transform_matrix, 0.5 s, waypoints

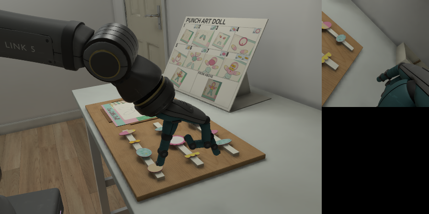R 455 -97 876, 0 0 -100, 100 0 0, 61, tips 13 -11 103, 13 89 104, 5 37 62. Camera 334 -497 1129, 18 91 -36, 97 -22 -7
matrix: 0.000 1.000 0.001 0.455 1.000 0.000 -0.001 -0.097 -0.001 0.001 -1.000 0.876; gripper: 0.061; thumb: 0.013 -0.011 0.103; index: 0.013 0.089 0.104; middle: 0.005 0.037 0.062

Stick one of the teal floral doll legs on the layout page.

matrix: 0.000 1.000 0.001 0.455 1.000 0.000 -0.001 -0.097 -0.001 0.001 -1.000 0.867; thumb: 0.013 -0.010 0.103; index: 0.014 0.089 0.104; middle: 0.005 0.037 0.063
